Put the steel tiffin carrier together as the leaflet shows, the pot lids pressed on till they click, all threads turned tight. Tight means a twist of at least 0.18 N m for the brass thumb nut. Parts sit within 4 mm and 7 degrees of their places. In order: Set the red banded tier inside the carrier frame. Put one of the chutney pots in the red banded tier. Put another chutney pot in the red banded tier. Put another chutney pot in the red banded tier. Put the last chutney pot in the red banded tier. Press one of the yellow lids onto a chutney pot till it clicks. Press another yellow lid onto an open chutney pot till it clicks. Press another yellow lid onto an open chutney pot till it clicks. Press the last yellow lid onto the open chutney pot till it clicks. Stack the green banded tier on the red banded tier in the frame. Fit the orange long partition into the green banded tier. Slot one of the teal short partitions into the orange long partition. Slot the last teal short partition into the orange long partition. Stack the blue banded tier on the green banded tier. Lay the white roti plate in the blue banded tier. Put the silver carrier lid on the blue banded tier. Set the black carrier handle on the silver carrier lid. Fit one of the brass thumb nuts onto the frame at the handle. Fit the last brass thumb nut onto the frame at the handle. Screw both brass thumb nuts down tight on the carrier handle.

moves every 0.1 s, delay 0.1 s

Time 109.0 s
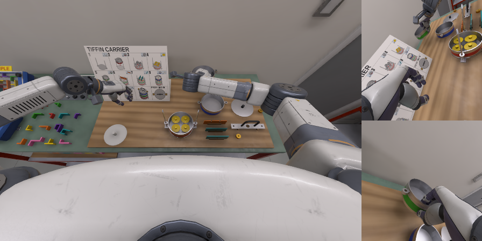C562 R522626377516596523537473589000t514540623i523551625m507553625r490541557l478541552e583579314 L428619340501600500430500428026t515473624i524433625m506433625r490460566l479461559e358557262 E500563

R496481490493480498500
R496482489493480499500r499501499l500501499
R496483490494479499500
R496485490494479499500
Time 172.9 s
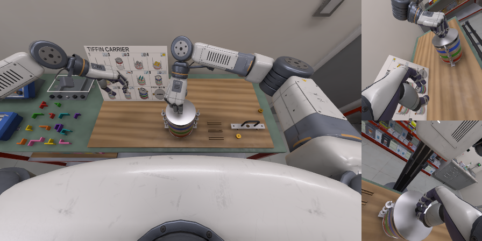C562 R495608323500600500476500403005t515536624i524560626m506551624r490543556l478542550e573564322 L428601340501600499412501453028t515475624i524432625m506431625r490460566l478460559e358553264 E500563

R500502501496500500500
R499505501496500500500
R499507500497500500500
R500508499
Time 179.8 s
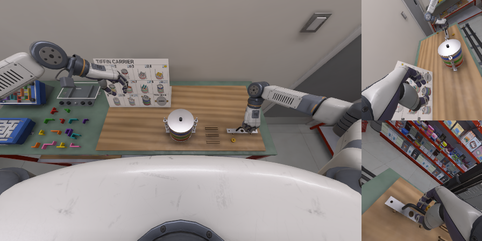C562 R590655323500600500500500400014t515530624i524559625m506558626r491540566l478539560e620570287 L428601340501600499412501453028t515475624i524432625m506431625r490460566l478460559e358553264 E500563

Rt500504500
hold
Rt500504500
Rt500502499i500498499m500498499
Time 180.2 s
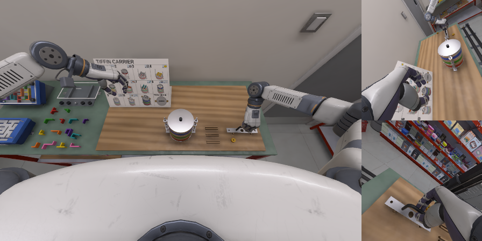C562 R590655323500600500500500400008t515534624i524557626m506556626r491540566l478539560e620570286 L428601340501600499412501453028t515475624i524432625m506431625r490460566l478460559e358553264 E500563

Rt500506498i499495498m500496498r500500498l500500498
Rt501511497i499493498m500493497r500500497l501500497
Rt501512496i499494498
Rr500500497l501501497
Rt501512496i499494498r499500497
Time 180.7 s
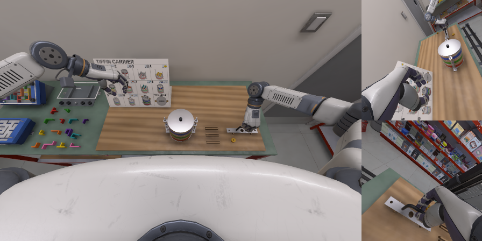C562 R590655323500600500500500400005t515535624i524555625m507555625r491540563l479539557e620570286 L428601340501600499412501453028t515475624i524432625m506431625r490460566l478460559e358553264 E500563

R500495500m499494497l500500498
R499486500r500500497l500500498
R496474499
R490461496i498494498r500501497l500501498
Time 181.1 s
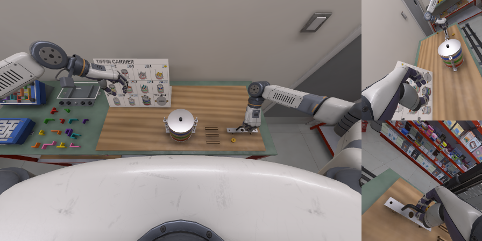C562 R590652323500600500500500400005t515535624i524555625m507555625r490540559l479540554e621568285 L428601340501600499412501453028t515475624i524432625m506431625r490460566l478460559e358553264 E500563

R481453493
R471452489t501506498i499496498l500501498
R462457487499500501500i499497499m500497499r500501499
R456462486l500501499e497491509
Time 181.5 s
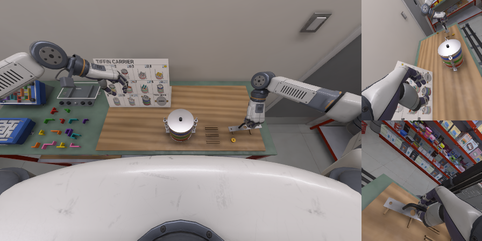C562 R582635320500600500500500400000t516541622i523551624m506551623r490541557l478541551e624563284 L428601340501600499412501453028t515475624i524432625m506431625r490460566l478460559e358553265 E500563

R453467488r500501499
R450470489i499496499r499501499
R448474491r499502499
R446476492t500504499m499498500
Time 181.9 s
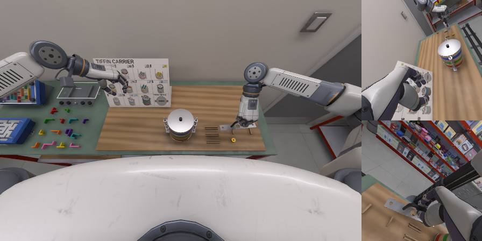C562 R564622315500600500500500400000t516541622i523552625m506550623r490542556l478542551e619562291 L428601340501600499412500453028t515475624i524432625m506431625r490460566l478460559e358553264 E500563

R444478495t500503500i500497499e473501532
R443480498t500502500m500499500e468499535
R443482500t500501500i500498499
R442484503t500500501i500499500r500499501l501500501
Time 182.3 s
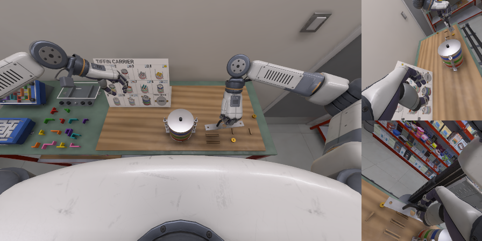C562 R545615313500600499500499400000t515540623i523551625m506550624r490543556l478542551e611562301 L428601340501600499412500453028t515475624i524432625m506431625r490460566l478460559e358553265 E500563

R442486506t500499500m500500501r500499503l501499502
R442487509t500499500r500499503l501499503
R442489511r500499503l500499503e449498529
R442491514r500499503l500499503e447496526
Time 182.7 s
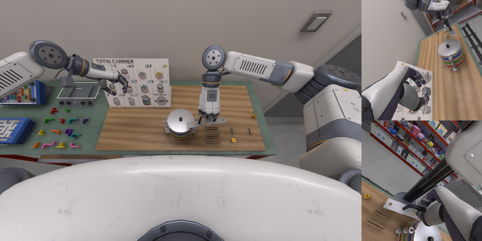C562 R523609315500600499500499400000t515538624i523551625m506550625r490542558l479541553e594563313 L428601340501600499412500453028t515475624i524432625m506431625r490460566l478460559e358553264 E500563

R446495515r500499503e449497521
R452499516l501499502e452499516
R462504514r500499502e460501511
R476508509l501500501
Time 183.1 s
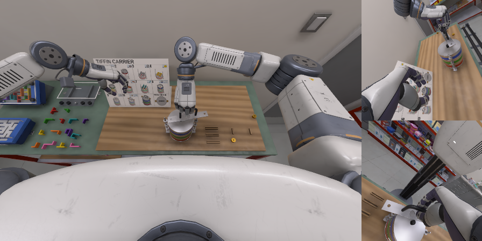C562 R500607321500600499500499400000t515538624i523551625m506550625r490541562l479539556e570562323 L428601340501600499412500453028t515475624i524432625m506431625r490460566l478460559e358553264 E500563

R489509504l500500501
R497506501r500500501
hold
R501500500i500500501
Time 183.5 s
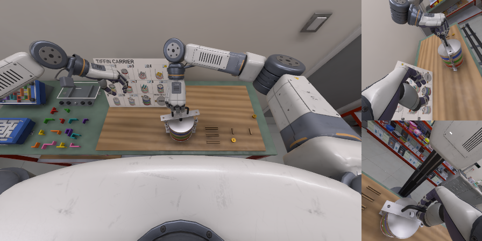C562 R495610323500600499500499400000t515538624i523551625m506550625r490540563l478539557e567563323 L428601340501600499412501453028t515475624i524432625m506431625r490460566l478460559e358553264 E500563

Rl501500501
Rt500500501i500499500
R500500500500502500500
R501500499500506500500i500499499
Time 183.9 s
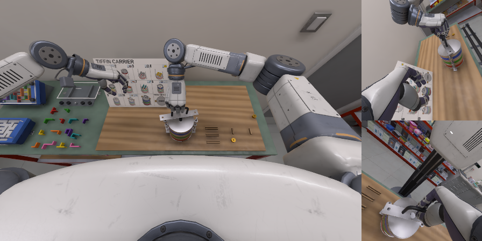C562 R495610323500600499500499400000t515537624i524552626m506550625r490540564l479539558e568563323 L428601340501600499412501453028t515475624i524432625m506431625r490460566l478460559e358553264 E500563

R502499499500510500500
R502499498500512500500t501501499
R501499498500511500500
R501500498500509500500
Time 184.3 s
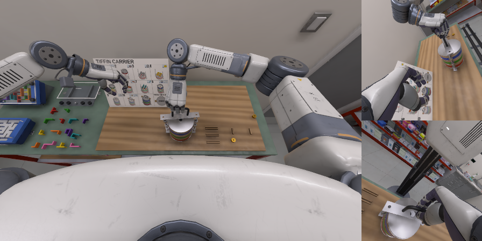C562 R495610322500600499487499401000t515537624i524551625m506550625r490540564l479539558e571564322 L428601340501600499412501453028t515475624i524432625m506431625r490460566l478460559e358553264 E500563

hold
R500500500
hold
hold
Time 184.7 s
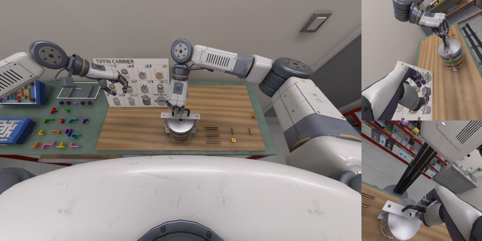C562 R496610322500600499481499402000t515537624i524551625m506550625r490540564l479539558e573565322 L428601340501600499412501453028t515475624i524432625m506431625r490460566l478460559e358553264 E500563

hold
R501503500
R501507500
R501511500
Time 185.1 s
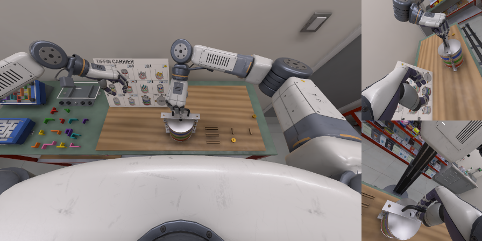C562 R496611322500600499481499402000t515537624i524551625m506550625r490540564l479539558e573565322 L428601340501600499412501453028t515475624i524432625m506431625r490460566l478460559e358553264 E500563

R500512500
R500512500
R500512500
R500512500e500503499
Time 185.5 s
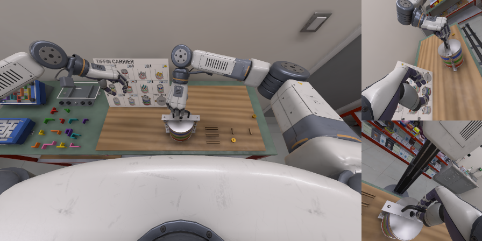C562 R496615322500600499481499402000t515537624i524551625m506550625r490540564l479539558e572567321 L428601340501600499412501453028t515475624i524432625m506431625r490460566l478460559e358553264 E500563

R500511500e499502500
R500507500
R500503500
Rt500501500
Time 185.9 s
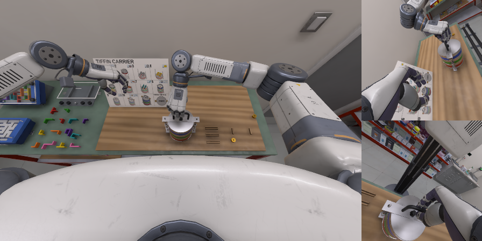C562 R496619322500600499481499402000t515537624i524551625m506551625r490540564l479539558e572568321 L428601340501600499412501453028t515475624i524432625m506431625r490460566l478460559e358553264 E500563

hold
hold
R500501500
Rt500500499
R500500500t500498500i500502500m500502500
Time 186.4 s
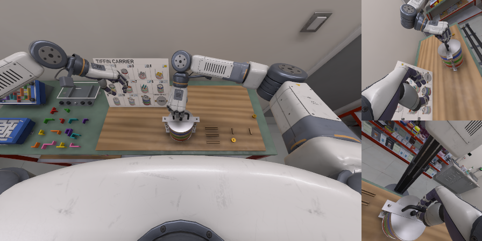C562 R496619322500600499481499402000t515537624i524551625m506550625r490540564l479539558e572568321 L428601340501600499412501453028t515475624i524432625m506431625r490460566l478460559e358553264 E500563

R500497500t500495500i500505500m500505500
R500489500t500489500i500514500m500514500
R500480500t500481500i500522500m500523500r500500501l500500501
R502474500t500487500r500500502
